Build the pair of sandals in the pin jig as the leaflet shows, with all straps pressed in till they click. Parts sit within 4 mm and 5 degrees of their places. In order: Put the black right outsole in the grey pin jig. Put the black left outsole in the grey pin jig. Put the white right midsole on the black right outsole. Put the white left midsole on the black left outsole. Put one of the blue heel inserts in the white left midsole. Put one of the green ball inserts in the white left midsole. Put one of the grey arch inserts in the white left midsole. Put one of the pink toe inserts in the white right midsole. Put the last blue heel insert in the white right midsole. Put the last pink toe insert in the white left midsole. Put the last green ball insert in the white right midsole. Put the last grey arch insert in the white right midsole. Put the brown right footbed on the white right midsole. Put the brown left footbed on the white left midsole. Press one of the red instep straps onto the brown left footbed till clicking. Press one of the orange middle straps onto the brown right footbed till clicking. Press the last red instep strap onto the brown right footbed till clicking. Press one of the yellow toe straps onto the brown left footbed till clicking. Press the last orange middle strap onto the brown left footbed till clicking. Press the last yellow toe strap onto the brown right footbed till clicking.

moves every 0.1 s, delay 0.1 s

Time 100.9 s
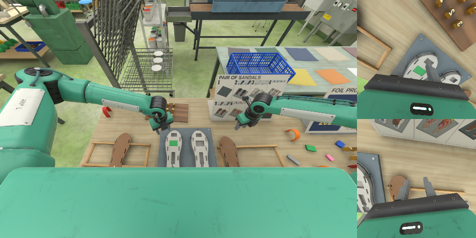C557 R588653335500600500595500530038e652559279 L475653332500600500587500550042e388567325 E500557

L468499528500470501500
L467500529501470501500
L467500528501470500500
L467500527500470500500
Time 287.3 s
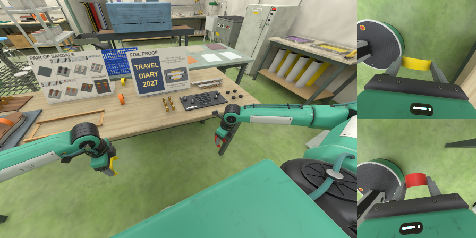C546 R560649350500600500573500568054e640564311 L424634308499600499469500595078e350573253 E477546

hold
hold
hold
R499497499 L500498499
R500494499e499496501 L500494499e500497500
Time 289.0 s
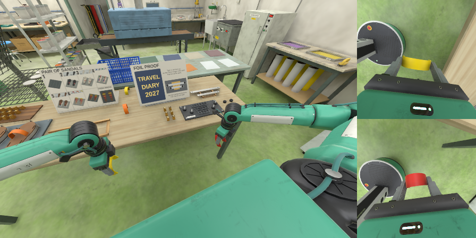C546 R560647350500600500573500568054e640565311 L424632308499600499469500595078e350573253 E477546

R500480499e499482501 L500480499e500482501
R500482499e499484501 L500483499e500483500
R500479499e499481501 L500480499e500481500
R500476499e499478501 L499477499e500478500
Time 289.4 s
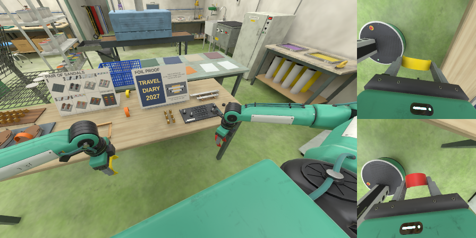C546 R560647350500600500573500568054e640565311 L424632308499600499469500595078e350573253 E477546

R500476499e499478501 L499476499e500477500
R500476499e499478502 L499476499e500477500
R499478499e499478502 L500478499e500478501
R499478499e499479502 L500478499e500479501
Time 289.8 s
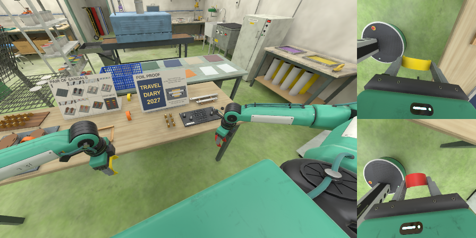C546 R560647350500600500573500568054e640565311 L424632308499600500469500595078e350573253 E477546

R499480499e499482501 L500481498e500481501
R500484499e499484502 L500485498e500484500
R500489499e498487503 L500490499e501488500
hold
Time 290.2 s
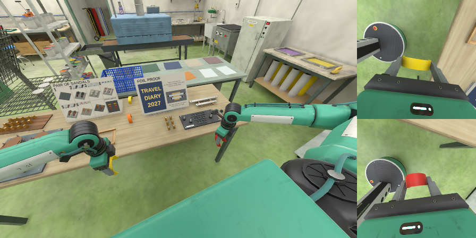C546 R560647350500600500573500568054e640565311 L424632308499600499469500595078e350573253 E477546

L499499499
hold
hold
hold
hold
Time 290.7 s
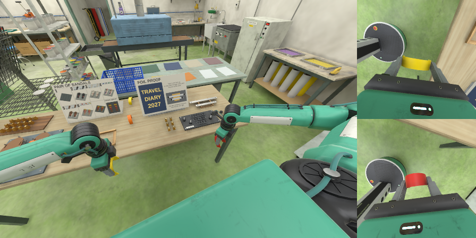C546 R560649350500600500573500568054e640565311 L424634308499600499469500595078e350573253 E477546

B502504500
B504509499
B508515498
B510520498
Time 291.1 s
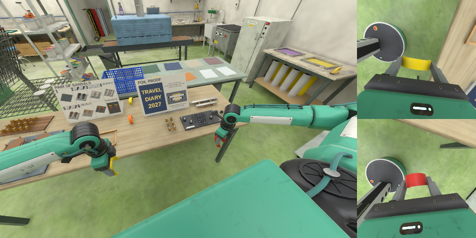C546 R559649350500600500573500568054e639565311 L424634308499600499469500595078e350573253 E477546

B513526497
B516531496
B519536496
B521541496
